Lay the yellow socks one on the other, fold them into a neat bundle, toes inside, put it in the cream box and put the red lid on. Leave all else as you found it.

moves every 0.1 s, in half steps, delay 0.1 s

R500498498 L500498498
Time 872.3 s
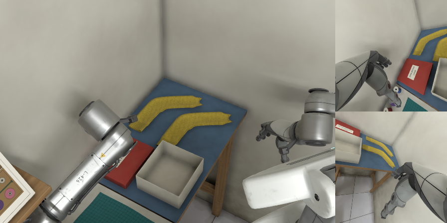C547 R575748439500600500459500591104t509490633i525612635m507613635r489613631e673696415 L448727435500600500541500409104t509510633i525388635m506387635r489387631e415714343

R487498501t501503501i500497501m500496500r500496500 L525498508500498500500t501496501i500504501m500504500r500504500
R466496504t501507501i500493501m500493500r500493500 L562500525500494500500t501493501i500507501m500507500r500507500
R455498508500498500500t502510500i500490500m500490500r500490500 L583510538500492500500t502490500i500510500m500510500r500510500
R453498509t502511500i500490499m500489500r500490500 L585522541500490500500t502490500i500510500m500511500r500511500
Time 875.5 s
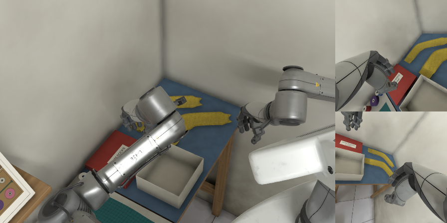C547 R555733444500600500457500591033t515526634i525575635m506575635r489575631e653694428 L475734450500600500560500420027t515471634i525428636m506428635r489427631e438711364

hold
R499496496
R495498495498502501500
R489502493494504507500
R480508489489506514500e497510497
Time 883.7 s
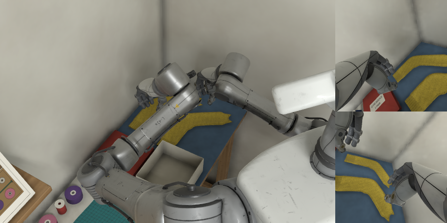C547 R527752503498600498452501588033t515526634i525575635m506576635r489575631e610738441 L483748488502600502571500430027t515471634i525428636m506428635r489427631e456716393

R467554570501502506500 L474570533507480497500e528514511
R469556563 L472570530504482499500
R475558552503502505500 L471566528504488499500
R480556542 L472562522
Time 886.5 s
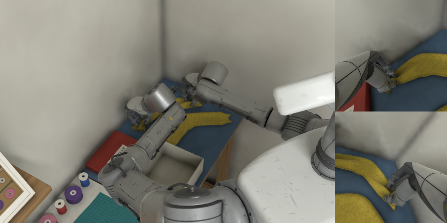C547 R515779526493600498454498589017t514526634i525559636m506559635r489556632e596731445 L471779500503600506582501443003t516466634i525448635m506446635r489446632e467722397

Ri500494500m500496501 Lt501486497i498507498m500502499
Ri500495499m500496501 Lt503472490i496514494m500505497
Rm500496500 Lt504463484i495519491m499508495
Rt502518496i498493497m500498498 Lt504464484i495520490m499509495
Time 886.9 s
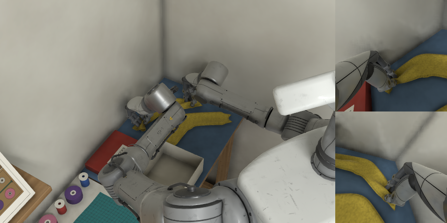C547 R515779526493600498454498589011t514526634i525553635m506554635r489552632e596731445 L471779500503600506582501443000t516463634i524448635m506447634r489448632e467722397

Rt504532490i496488494m500495496 Lt504464483m499509495
R502504499t505541484i495484491m499492495 L499502498t504464483i495520490
R500482498t504536485i495486492 L500480498t504464483m500509496e491490504
R500456498t504535485m499493497 L500456498t504464483e484482507
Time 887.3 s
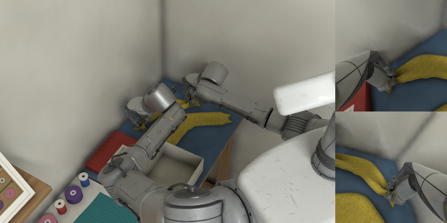C547 R515779526493600498454499589000t516534633i525547633m506550633r489552632e596732445 L471779500504600506582500443000t516462634i524448635m505449633r489448632e467722396

R499436496t504534485i494483491m500491496 L502436499t504464483
R499436494t504534485 L505436497t504464483m501508496
R501460496t504534485 L503460497t504464483
R500484500t504534484m499490495 L502486499t505464483
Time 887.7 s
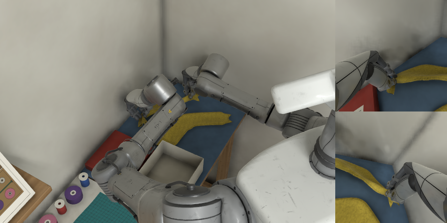C547 R515769526493600498454498589000t516537633i525550634m507551634r489552632e597730447 L471768500503600506582501443000t517462634i525448635m505450634r489448631e463719397

R500498500t504535484i494481490 Lt505463483m499509495
Rt504535484 Lt505463483
Rt504534484 Lt505463483
Rt504534484 Lt505464483
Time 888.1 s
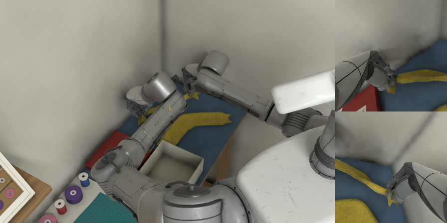C547 R515767526493600498454498589000t517538633i525551635m504550634r489551632e597730447 L471767501504600506582500443000t517461634i525448635m506450634r489448631e463718397

Rt504534484 L503498497t505464482m500510495
Rt504534484 Lt505464482
Rt504534484 L502498499t505464482
Rt504534484 Lt505464483
Rt504534484 Lt505464483
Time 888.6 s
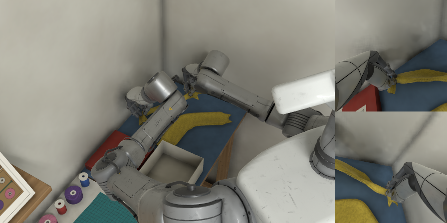C547 R515767526493600498454498589000t517538633i525551635m504550634r489551632e597730447 L472767500504600506582500443000t517461634i525448635m505450634r489448631e463718397

Rt504534484 Lt505464482
Rt504534484 Lt505464482
R521498489t504534484 L519498488500508500500t505464482
R556496472t504534484e554522490 L552496471500520500500t505464482
R579498459t504534484 L576496458500528500500t505464482
R583500454t504534484 L579498453500530500500t505464482e489518475
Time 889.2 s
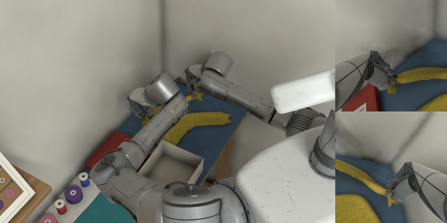C547 R520767523493600498454498589000t517538633i525551635m504550634r489551631e603732446 L476767498504600505578500438000t517461634i525448635m505450634r489448631e462720395

R573506451t504534484 L569506452500526500500t505464482e491516475
R559516452t504534484 L555518451500516500500t505464482e496520474
R544524453t504534484 L542526452500508498500t505464483
R534530452t504534484 L531532454t505464483
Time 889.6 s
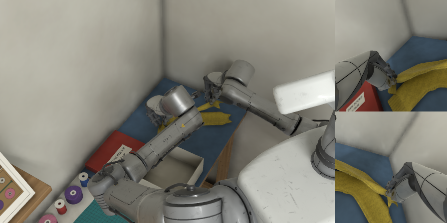C547 R535768514493600499454498589000t517538633i525551635m504550634r489551631e618740438 L491768488504600505566501425000t517461634i525448635m505450634r489448631e460724389

R524532458t504534484 L524532460t505464482
R518532467t504534484 L518530467t505464482
R511524480t504534484 L511524478t505464482
R504512491t504534484 Lt505464482
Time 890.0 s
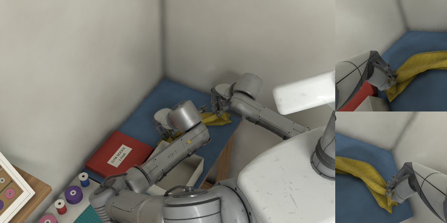C547 R541775505493600499454498589000t517538633i525551635m504550634r489551631e624745431 L497775480505600505565501424000t517461634i525448635m505450634r489448631e461730384

R501502496t504534484 L501502496498502500500t505464482
Rt504534484 Lt505464482
Rt504534484 L499498498500500500500t505464482
Rt504534484 Lt505464482
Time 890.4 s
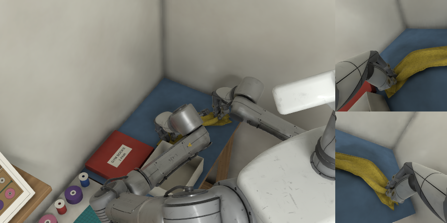C547 R541777504493600498454498589000t517538633i525551635m504550634r489551631e625745429 L497777479505600505565500424000t517461634i525448635m505450634r489448631e461730383

Rt504533485i494481490 L500498498t504465484m500509495
Rt502523491i497491495m502499498r500505500 Lt502476490i497510495m501500498r500493501
R500496498t499501499i501513502m502514502r500516502 L500496498t499499498i500490500m501489499r500482501
R500494498t497485501i500522501m501524501r500524500 L500494498t497517500i500480500m500475502r500474500
R500490498t497481501i501527501m501522501r500518500 L500486498t497521501i500474501m499472502
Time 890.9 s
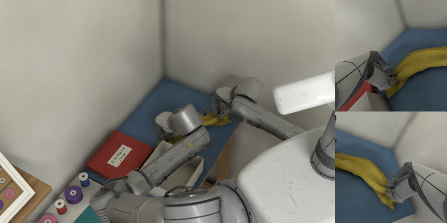C547 R541777504493600498454498589000t517540633i525554635m506554635r489557632e625745429 L497776479505600505565500424000t517459633i526445636m507446634r489441632e461730383

R500478498i499519499m501515499r500508498 L500458498t497519501i499479500m499480501
R498466500500496500500t499494500i499508499m501508500r500507499 L497430497t499507500i499491499m500492499r500495499e484476517
R488464497500482500500m500504500 L490424491500504502500t500501500i499499499m500499499e473470512
R477470494500464498500i500499500 L479432483498510501500t500499500i500501500
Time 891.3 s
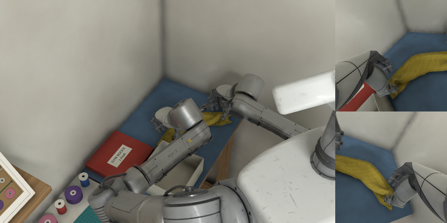C547 R541773504493600498453498588040t514522634i525580635m507577635r489575631e625745431 L497769479505600505565500424044t514479634i525420635m506419635r489421632e460728384

R465480494502444499500 L469446474498516501500m500501500
R456488494502430499500 L460458470497518503500
R450494492502422499500 L455468465497520503500
R450498492502420499500 L453476464497522503500
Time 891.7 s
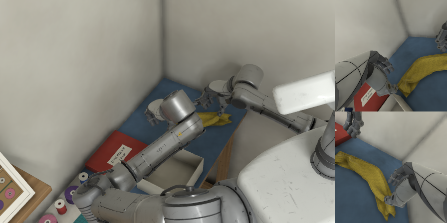C547 R535769504496600498424498565041t514522634i525579635m506579635r489580631e627738440 L491757474504600503557501418042t514479634i525421635m506420635r489419631e451723381

R451502490502420500500 L453484464497522503500e446472459
R453506491502420500500 L455490465498520501500e448472457
R452510493504424501500 L459496466498520501500e455476455
R456514494503432503500 L462500468499518504500e463480456
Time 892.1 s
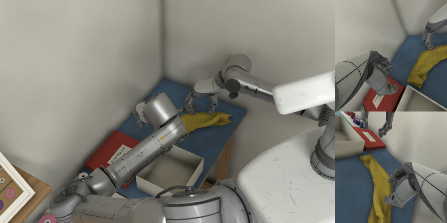C547 R524770502499600498401499512041t514522634i525579635m506579635r489580631e623725454 L481753467502600501543500410042t514479634i525421635m506420635r489419631e439718372

R467520492501446502500 L471502475500514502500
R479526493500464502500 L481502483498508501500
R492530498500482500500 L492500492498504500500
R500530500 L499498498500502500500
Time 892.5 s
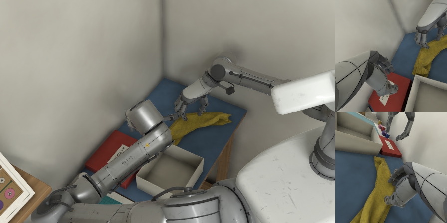C547 R517774501498600499404498473041t514522634i525579635m506579635r489580631e611718460 L474754462500600500534500406042t514479634i525421635m506420635r489419631e433714364

R502520499
hold
Rt500501500
hold
